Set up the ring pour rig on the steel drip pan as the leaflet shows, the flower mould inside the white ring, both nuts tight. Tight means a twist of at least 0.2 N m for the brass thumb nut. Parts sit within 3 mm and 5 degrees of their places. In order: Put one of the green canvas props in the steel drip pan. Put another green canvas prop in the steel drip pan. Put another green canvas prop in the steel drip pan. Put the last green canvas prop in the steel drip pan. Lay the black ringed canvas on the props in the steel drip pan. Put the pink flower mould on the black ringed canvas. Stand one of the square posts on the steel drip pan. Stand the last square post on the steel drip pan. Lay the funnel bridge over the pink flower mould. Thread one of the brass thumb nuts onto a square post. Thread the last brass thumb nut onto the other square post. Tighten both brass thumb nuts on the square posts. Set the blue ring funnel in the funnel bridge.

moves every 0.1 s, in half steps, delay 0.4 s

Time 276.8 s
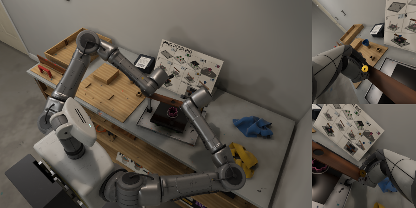C550 R561737449500600500545500589022t515531634i525570635m507569635r489543572e572717346 L492737479500600500558500419018t516466634i526431635m507432635r489457569e427651473

R496496501500548500500t500513496m500494498r500500497 L496498499501546498500t500494498r500499497
R496496501500576500500t500513496i498492498r500500497 L496498501499576498500t500494498i499504499m500501499e446500528
R496496501498596499500t501515495m499493497r500501497e486462571 L494496500498598499500t500491498i499505499m500502499r500499498
R498496501498606499500t501517494i498491497r500501497 L494496500500608500500t500487497i499507499m500504499
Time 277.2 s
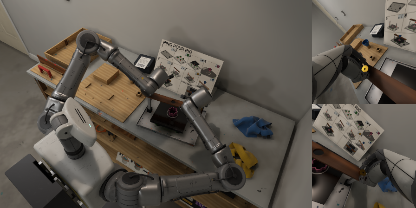C550 R561737449500600500547500588017t516535633i526569635m507568634r489543568e572717346 L492737479499600500558500418018t516466634i526431636m507432635r489457565e427651473

R501496498499610498500t501517494r500501497e475394574 L496498501501610498500t501484496i499509498m500506498r500499499
R498496499498610499500t501517495i499489497m500493498e465354571 L498498501499610498500t500486496r500499499
R499494498498612499500t501518494r500501498e449362577 L496496499499610498500t500488497i499508498
R496494501498610499500t501518494i498489497m500493497e437386580 L498498499499610498500t500491497i499506498m500504499r499499499
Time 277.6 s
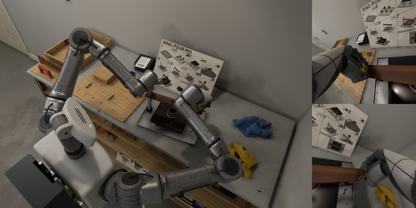C550 R561737449499600501584501554017t516535633i526569635m507567634r489544565e571714356 L492737479499600500509500400018t516466634i525431635m507432635r489456562e415651478

R498496499498606499500t500513496i498492498m500495498e434410577 L500498500497606497500t500494499i499504499m500502500
R498496499498588499500t500505499i499497499m500498499e444444563 L500496500497588497500t500498500i500501500m500501500r500500501
R499496498498558499500t500499500i500501500m500501500r500499501e458466544 L501498498499560498500t500499500i500499500m500499500r501501501
R499498496500510500500m500501500e475466516 L501498498499512498500t500500499
